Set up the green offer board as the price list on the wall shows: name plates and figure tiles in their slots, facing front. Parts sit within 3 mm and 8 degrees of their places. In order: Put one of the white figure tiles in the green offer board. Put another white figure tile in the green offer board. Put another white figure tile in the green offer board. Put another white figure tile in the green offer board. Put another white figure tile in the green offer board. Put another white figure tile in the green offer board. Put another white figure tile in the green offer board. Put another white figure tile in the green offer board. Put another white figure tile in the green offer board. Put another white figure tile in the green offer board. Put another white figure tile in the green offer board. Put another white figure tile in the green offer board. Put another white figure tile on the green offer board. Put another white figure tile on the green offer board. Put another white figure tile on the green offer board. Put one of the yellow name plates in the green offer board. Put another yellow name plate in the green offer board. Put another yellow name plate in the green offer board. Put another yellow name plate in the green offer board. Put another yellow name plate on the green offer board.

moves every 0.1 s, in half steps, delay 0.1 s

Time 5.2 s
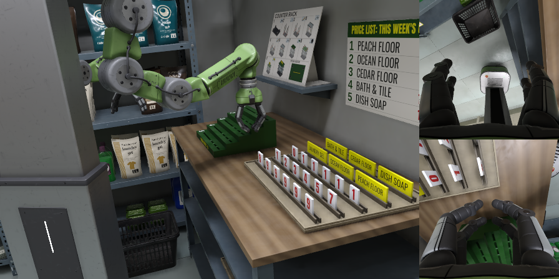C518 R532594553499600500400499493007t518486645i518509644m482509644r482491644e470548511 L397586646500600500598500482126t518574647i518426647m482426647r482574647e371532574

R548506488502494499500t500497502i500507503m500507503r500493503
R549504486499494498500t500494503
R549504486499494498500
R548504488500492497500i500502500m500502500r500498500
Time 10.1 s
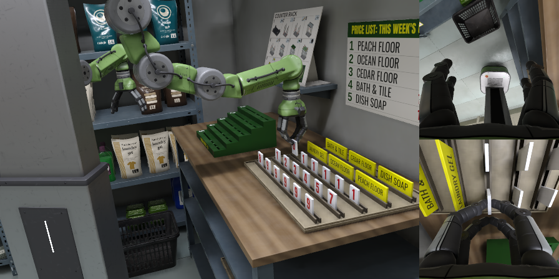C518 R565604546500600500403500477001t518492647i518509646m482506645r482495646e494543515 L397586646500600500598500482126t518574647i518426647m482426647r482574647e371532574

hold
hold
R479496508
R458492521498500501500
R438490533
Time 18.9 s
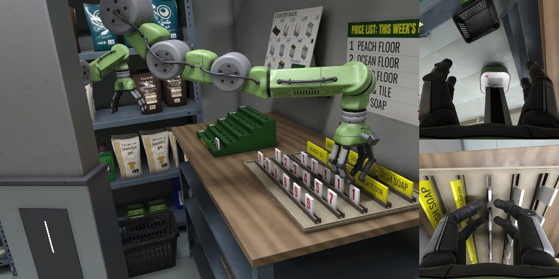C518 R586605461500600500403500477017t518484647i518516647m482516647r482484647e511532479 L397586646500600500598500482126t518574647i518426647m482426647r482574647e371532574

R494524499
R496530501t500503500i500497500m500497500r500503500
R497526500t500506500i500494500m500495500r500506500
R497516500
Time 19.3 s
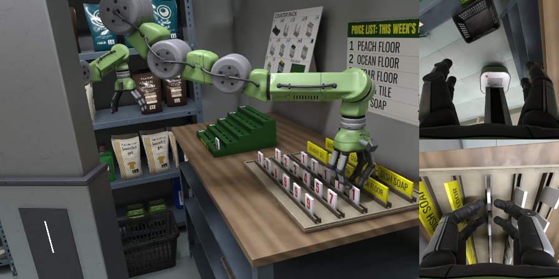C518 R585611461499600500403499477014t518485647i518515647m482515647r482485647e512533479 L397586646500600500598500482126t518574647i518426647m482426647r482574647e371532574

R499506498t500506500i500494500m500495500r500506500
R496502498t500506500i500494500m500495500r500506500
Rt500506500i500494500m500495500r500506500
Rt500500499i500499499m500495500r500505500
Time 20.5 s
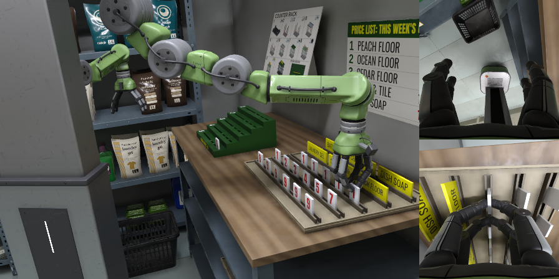C518 R585609461500600500403500477001t518492647i518509647m482506646r482495646e511533479 L397586646500600500598500482126t518574647i518426647m482426647r482574647e371532574

R496470498
hold
hold
R499498498
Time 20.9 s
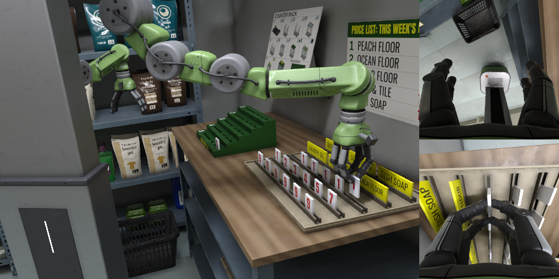C518 R585605461500600500403500477001t518492647i518509647m482506646r482495646e511533479 L397586646500600500598500482126t518574647i518426647m482426647r482574647e371532574

R497494500
R494474505
R486454515
R471446538
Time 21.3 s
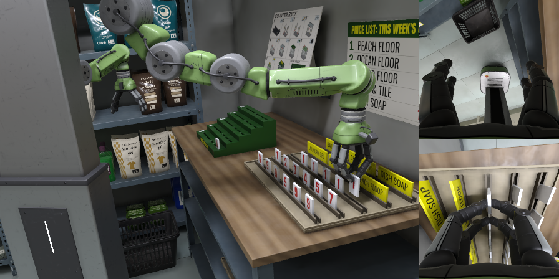C518 R585601462500600500403500477001t518492647i518509647m482506646r482495646e509533480 L397586646500600500598500482126t518574647i518426647m482426647r482574647e371532574

R454454563
R443470581
R439486589
R435496591501498502500
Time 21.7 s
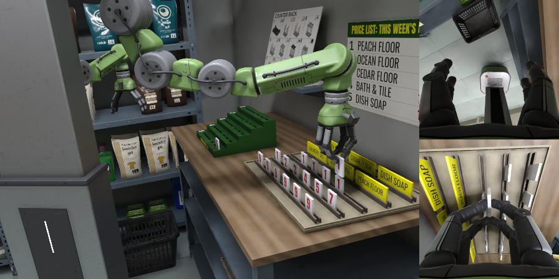C518 R575593476501600500403500477001t518492647i518509647m482506646r482495646e497539488 L397586646500600500598500482126t518574647i518426647m482426647r482574647e371532574

R435500591
R435500591e443514537 Le501500502
R435500591
R435500591
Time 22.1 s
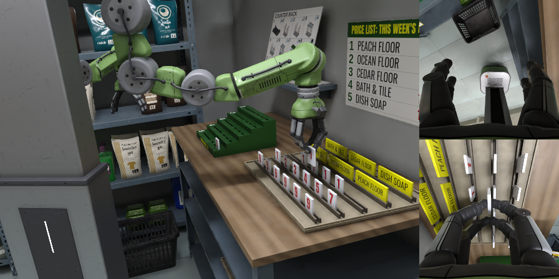C518 R562593496501600500403501477001t518492647i518509647m482506646r482495646e484543496 L397586646500600500598500482126t518574647i518426647m482426647r482574647e371532574

R435500591
R437498593500500503500
R437500593
R437500590501498502500
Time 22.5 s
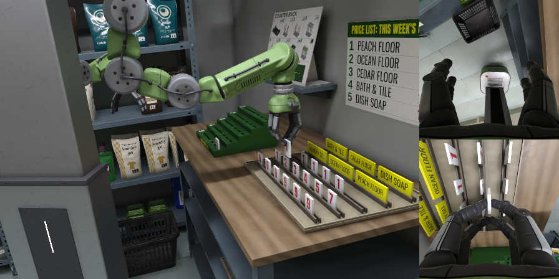C518 R549593516500600499403500477001t518492647i518509647m482506646r482495646e474546502 L397586646500600500598500482126t518574647i518426647m482426647r482574647e371533574

R437498590
R437498590
R435498591
R435498591
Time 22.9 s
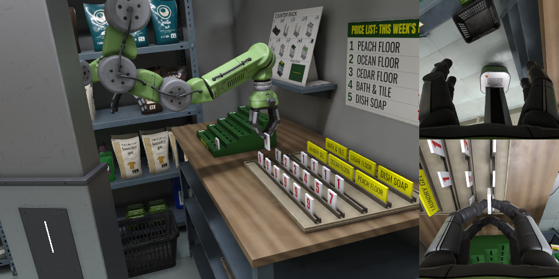C518 R535593536500600499403500476001t518492647i518509647m482506646r482495646e466548505 L397586646500600500598500482126t518574647i518426647m482426647r482574647e371533574

R437500590
R437500590
R437498590501498502500
R435496591
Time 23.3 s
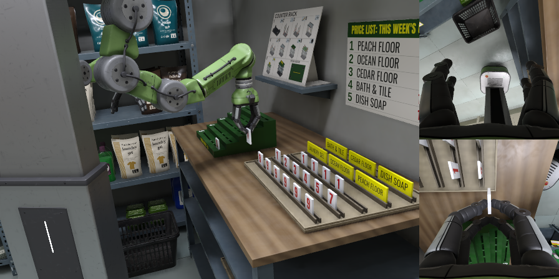C518 R522593556500600499403500476001t518492647i518509647m482506646r482495646e463549510 L397586646500600500598500482126t518574647i518426647m482426647r482574647e371533574

R438498592
R438498592
R437498590
R437498590
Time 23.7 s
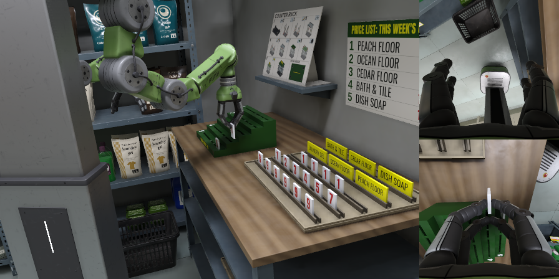C518 R509593576499600498403499475001t518492647i518509647m482506646r482495646e463549519 L397586646500600500598500482126t518574647i518426647m482426647r482574647e371533574

R439504589
R445522577
R454540563
R473548537
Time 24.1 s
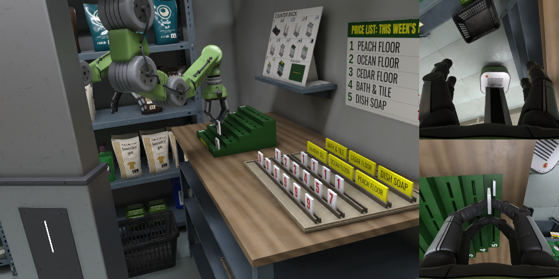C518 R496596594499600498403499475001t518492647i518509647m482506646r482495646e462551528 L397586646500600500598500482126t518574647i518426647m482426647r482574647e371533574

R489542515
R497526502
R499510498
R500502497500498500500
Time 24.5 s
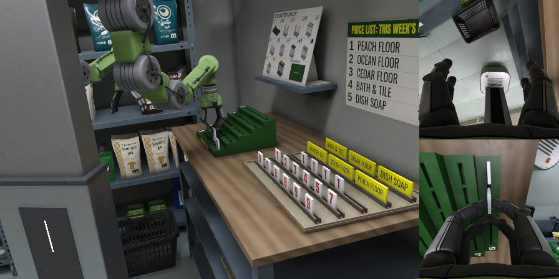C518 R494604598499600499403499475001t518492647i518509647m482506646r482495646e462553529 L397586646500600500598500482126t518574647i518426647m482426647r482574647e371533574

hold
hold
hold
hold
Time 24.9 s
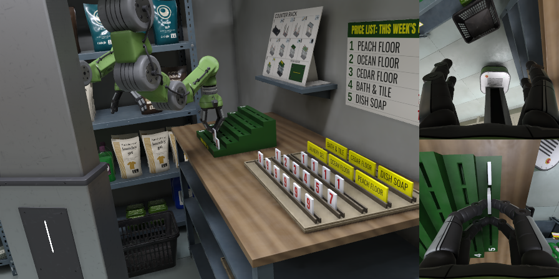C518 R494604598499600499403499474001t518492647i518509647m482506646r482495646e462553529 L397586646500600500598500482126t518574647i518426647m482426647r482574647e371533574

hold
hold
R500498497
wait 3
R498500497
R495504496
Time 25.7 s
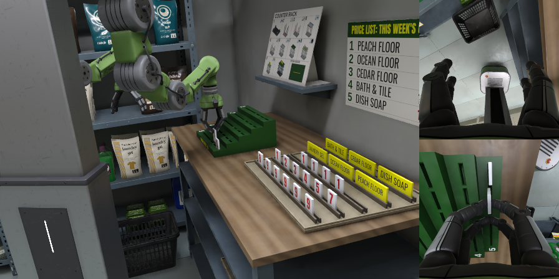C518 R494604598499600499403499474001t518492647i518509647m482506646r482495646e462553529 L397586646500600500598500482126t518574647i518426647m482426647r482574647e371533574

R495508496502500499500
R496510498
R496510498
R498510497
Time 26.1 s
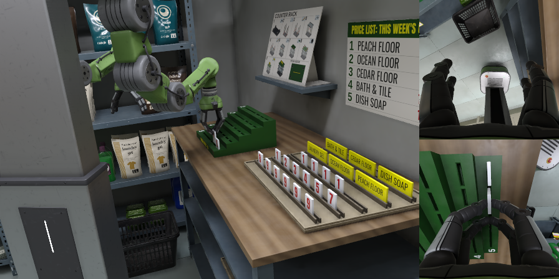C518 R494607597499600499403499474001t518492647i518509647m482506646r482495646e461554528 L397586646500600500598500482126t518574647i518426647m482426647r482574647e371533574

R498510497
R499510498
R499508498
R499510498
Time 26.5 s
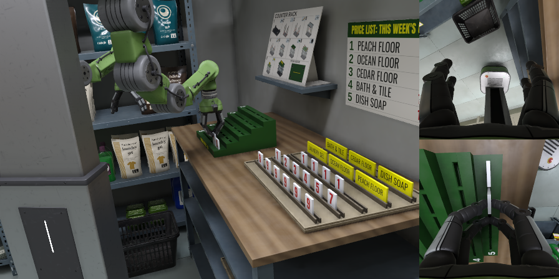C518 R494609597499600499403499474001t518492647i518509647m482506646r482495646e461555528 L397586646500600500598500482126t518574647i518426647m482426647r482574647e371533574

R499510498
R499510498
R499506498
hold
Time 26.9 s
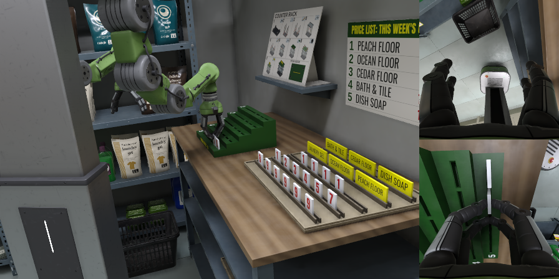C518 R494611597499600499403499474001t518492647i518509647m482506646r482495646e461556528 L397586646500600500598500482126t518574647i518426647m482426647r482574647e371533574

hold
Rt500507497i500491496m500493497r500508497
R499500498t500501500i500499500m500499500r500501500
R499498498t500499500i500501500m500501500r500499500
Rt500498500i500501500m500502500r500499500
R499498498t500498499i500502499m500502499r500498499
R499492498t500497500i500502500m500502500r500497500
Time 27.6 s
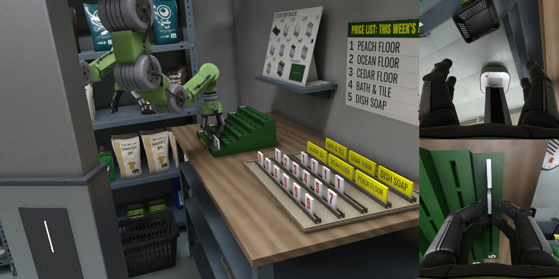C518 R494611597499600499403499474005t518490647i518511647m482508646r482493646e461556528 L397586646500600500598500482126t518574647i518426647m482426647r482574647e371533574

R498474497t500493500i500507500m500507500r500492500
R503456493502502499500i500505500r500492501
R523456474m500506500
R544468451r500496500
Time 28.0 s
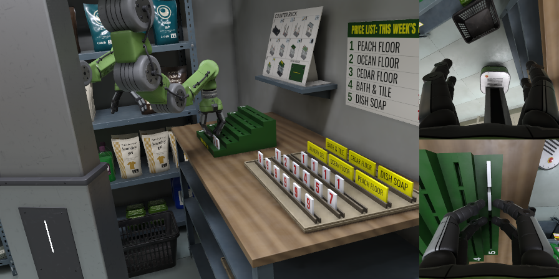C518 R495605597500600500403500475016t518484647i518516647m482514646r482486646e461554527 L397586646500600500598500482126t518574647i518426647m482426647r482574647e371533574

R562482435
R571492428500502500500
R575498426
R572500425
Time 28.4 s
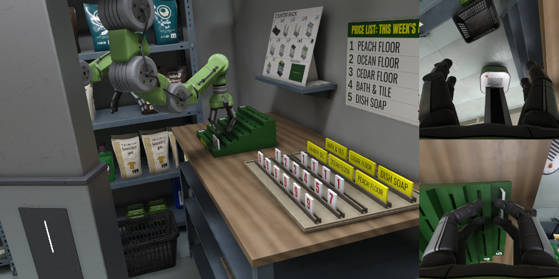C518 R509602583500600501403500476018t518483647i518517647m482516646r482484646e465554520 L397586646500600500598500482126t518574647i518426647m482426647r482574647e371533574

R572498425
R572498425499502498500
R572498425
R572498425
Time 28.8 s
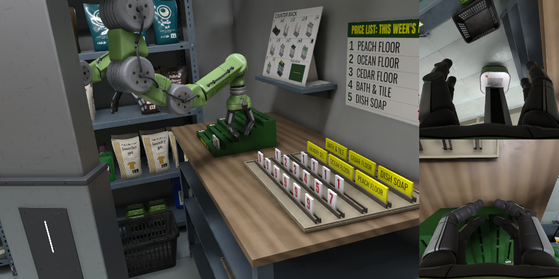C518 R525602567499600501403500477018t518483647i518517647m482516646r482483646e469554515 L397586646500600500598500482126t518574647i518426647m482426647r482574647e371533574

R572498425
R570498427499502498500
R565498430
R560498436
